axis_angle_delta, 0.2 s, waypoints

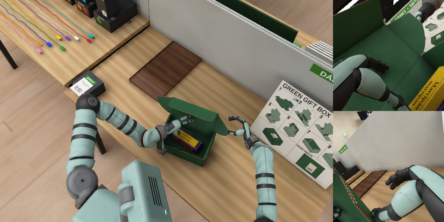R 661 -73 159, -13 95 -28, 99 14 0, 52, tips 13 8 104, 18 73 106, 4 73 105. L 580 99 104, 63 -29 -72, -65 31 -69, 81, tips 14 8 102, 18 -88 105, 4 -89 105. Base. Camera -36 -206 1356, 44 29 -85, 54 -84 -1

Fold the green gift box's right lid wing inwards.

right position: -2.2 1.5 -0.1; rotation: 0.25 0.19 0.95 0.4; gripper: 5.6; thumb: 0.0 -0.4 0.0; index: 0.0 0.0 0.0; middle: 0.0 0.0 0.0
left position: 0.1 0.0 -0.4; rotation: -0.70 -0.10 0.71 0.5; thumb: 0.2 0.6 -0.2; index: 0.0 -0.2 0.0; middle: -0.1 -0.2 0.0
base: 0.0 0.0 0.0
